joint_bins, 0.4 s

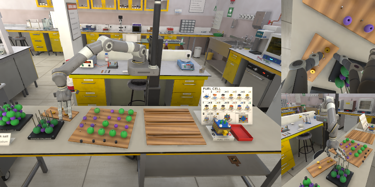R joints -44 68 -9 53 -10 71 -86, 618 472 79, -1 0 -100, -21 98 0, 33, tips 0 -29 176, 30 125 157, 0 27 178, -30 125 157. Torso joints 873. Base. Camera 167 1462 775, -8 -87 -49, -100 8 3

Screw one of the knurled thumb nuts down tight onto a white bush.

129 133 128 123 128 129 131 55 128 128 128 128 128 128 128 128 128 128 128 128 128 128 128 128
